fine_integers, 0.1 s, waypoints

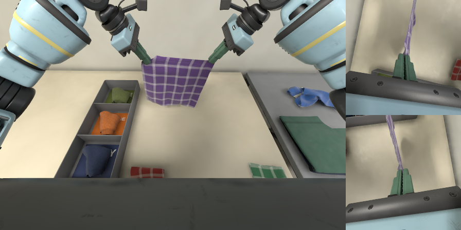R 592 -143 1104, 14 48 -87, 99 1 17, 2. L 586 93 1105, 16 -45 -88, -98 0 -18, 2. Base. Head 0 54. Camera 164 0 1351, 59 0 -81, 0 -100 0
59242,-14280,110424,-19439,-20535,-6718,169,58563,9283,110510,19867,-20676,6601,207,0,0,0,4,9405

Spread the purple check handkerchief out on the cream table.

60731,-17314,109345,-19529,-20568,-6675,0,60147,6396,109711,19958,-20653,6563,0,17,26,-1,5,9282
